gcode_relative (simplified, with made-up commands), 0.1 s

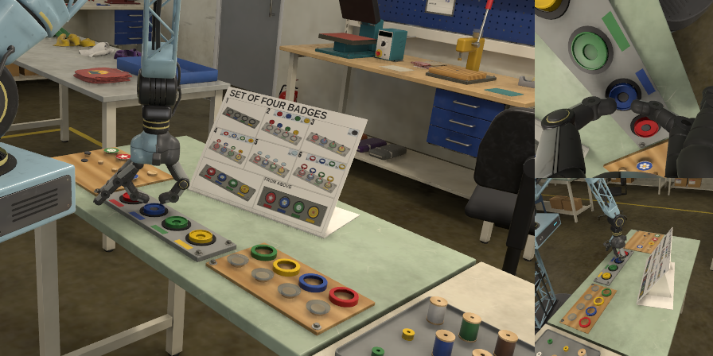R 613 76 30, 0 0 -100, -60 80 0, 21, tips 0 -23 158, 30 124 157, 0 21 160, -30 122 159. Camera -482 -787 615, 83 43 -34, 49 -87 9

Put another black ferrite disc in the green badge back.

G91 G1 X3.0 Y10.9 Z3.0 A0.0 B-0.1 C1.0 S21.9
